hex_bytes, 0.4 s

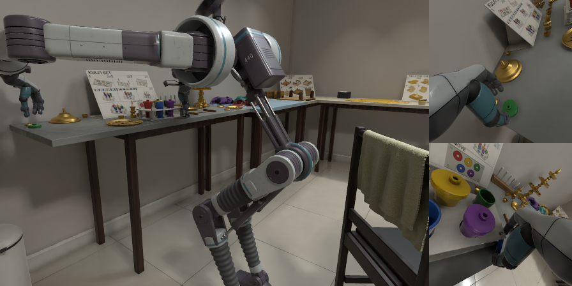R -162 192 1561, 19 98 7, -14 -5 99, 30, tips 22 22 153, 22 91 155, 9 54 80. L -825 153 1206, 0 100 2, 8 2 -100, 60, tips 21 -18 153, 34 -98 155, 9 -98 155. Base. Camera 1047, 0 24 97, 100 0 0

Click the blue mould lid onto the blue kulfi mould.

6DFA2575580D8557EEDE380080080080080080080080D7F78008008008008008007FE800800800800800800800800800800800800
